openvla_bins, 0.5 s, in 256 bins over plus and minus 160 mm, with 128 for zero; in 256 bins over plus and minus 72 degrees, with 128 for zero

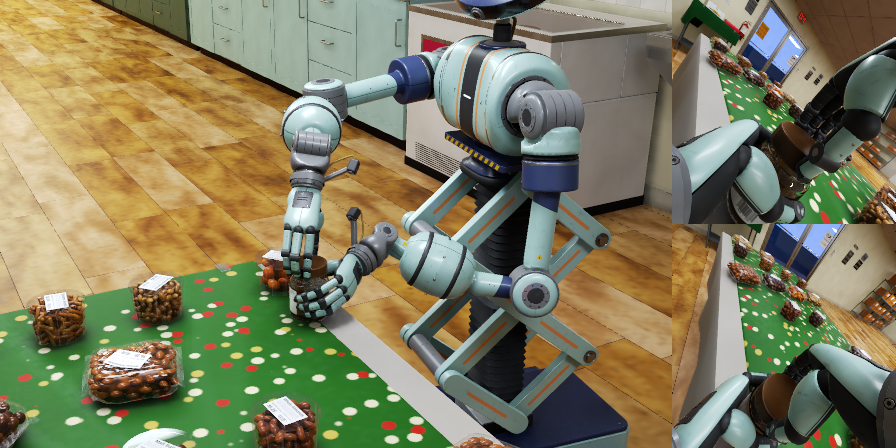R -50 72 1620, 0 93 38, -20 37 -91, 60, tips 15 14 124, 21 91 128, 3 88 125, -12 88 122. L -70 130 1631, -93 37 -9, -22 -35 91, 52, tips 16 -9 124, 21 -76 125, 4 -77 125, -12 -81 121. Camera 770, 0 -93 -37

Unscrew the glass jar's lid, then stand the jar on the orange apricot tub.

128 125 127 128 74 106 121 128 128 128 128 128 128 128 128 128 128 128 128 128 128 128 128 128 128 98 127 128 127 128 128 128 128 128 128 128 128 128
